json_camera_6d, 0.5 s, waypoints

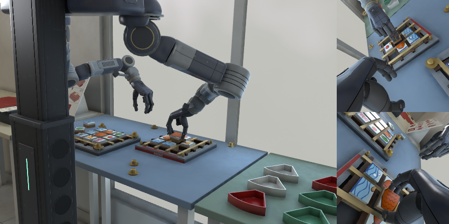R 38 93 1472, -5 92 38, -80 -26 54, 41, tips 15 19 125, 24 74 125, 7 74 125, -10 42 56, -22 42 51. L -126 -11 1643, -3 97 23, -80 -16 58, 49, tips 16 -14 124, 24 -79 125, 7 -79 126, -10 -40 66, -22 -39 60. Base. Camera 491, 2 -97 -23
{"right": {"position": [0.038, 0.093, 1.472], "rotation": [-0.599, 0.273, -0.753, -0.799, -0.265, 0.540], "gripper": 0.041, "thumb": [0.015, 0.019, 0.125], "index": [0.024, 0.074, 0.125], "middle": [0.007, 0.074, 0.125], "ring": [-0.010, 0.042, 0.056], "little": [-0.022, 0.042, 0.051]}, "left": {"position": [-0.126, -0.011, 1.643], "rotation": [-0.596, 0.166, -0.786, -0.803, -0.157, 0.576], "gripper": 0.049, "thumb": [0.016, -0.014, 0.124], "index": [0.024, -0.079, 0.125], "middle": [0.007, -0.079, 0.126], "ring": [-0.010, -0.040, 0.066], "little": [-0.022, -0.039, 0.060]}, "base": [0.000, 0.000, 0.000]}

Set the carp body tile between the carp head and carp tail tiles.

{"right": {"position": [0.038, 0.104, 1.471], "rotation": [-0.597, 0.231, -0.768, -0.801, -0.229, 0.553], "gripper": 0.026, "thumb": [0.016, 0.028, 0.123], "index": [0.023, 0.070, 0.124], "middle": [0.007, 0.070, 0.124], "ring": [-0.011, 0.042, 0.056], "little": [-0.021, 0.041, 0.052]}, "left": {"position": [-0.126, -0.011, 1.643], "rotation": [-0.596, 0.166, -0.786, -0.803, -0.156, 0.576], "gripper": 0.049, "thumb": [0.015, -0.014, 0.124], "index": [0.024, -0.078, 0.125], "middle": [0.007, -0.079, 0.126], "ring": [-0.010, -0.040, 0.065], "little": [-0.022, -0.040, 0.060]}, "base": [0.000, 0.000, 0.000]}
